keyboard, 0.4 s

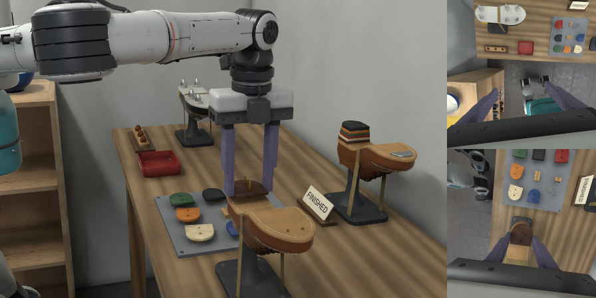R 48 360 810, 0 100 0, 96 -1 29, 57. L -332 101 1286, 0 100 0, 47 0 -88, 128. Camera 531, 1 34 94, 100 -2 0

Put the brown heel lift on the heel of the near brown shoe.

R> f10 x7
